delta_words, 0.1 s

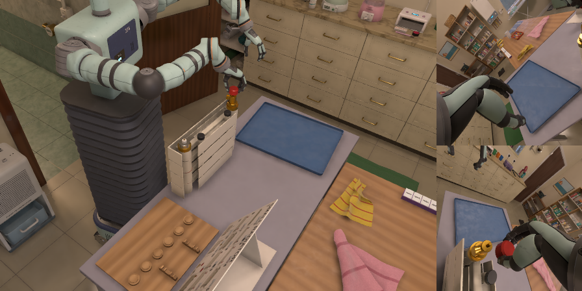R 89 790 1134, -1 100 0, 99 1 12, 25, tips 10 20 104, 20 57 105, 5 59 105. L 182 793 1390, 0 100 0, -86 1 51, 50, tips 13 -9 105, 20 -71 106, 6 -71 106. Base. Camera 1968, 3 69 72, 100 -4 0

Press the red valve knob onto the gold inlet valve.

R right 6 down 8 away 24 ccw 2 close 15t505535485i497483493m500480492 L right 0 open 1t500500500i500500500m500500500 B500500500
